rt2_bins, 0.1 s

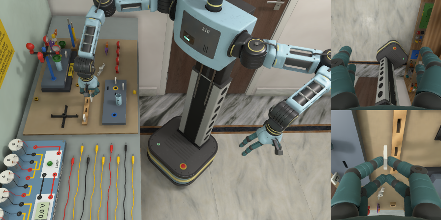R 496 -295 100, -13 -16 -98, 75 -66 1, 0, tips 19 -9 130, 19 8 131, -19 5 130, -19 -5 130. L 252 470 238, 0 -1 -100, 77 -64 0, 112, tips 19 66 131, 19 -66 131, -19 -66 131, -19 66 131. Base. Camera 941 525 1139, -48 -38 -79, -70 71 8

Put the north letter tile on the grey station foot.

0 112 125 130 128 128 128 255 128 128 128 128 128 128 128 128 128 128 128 128 128 128 128 128 128 128 0 128 128 128 128 128 128 128 128 128 128 128 128 128 128 128
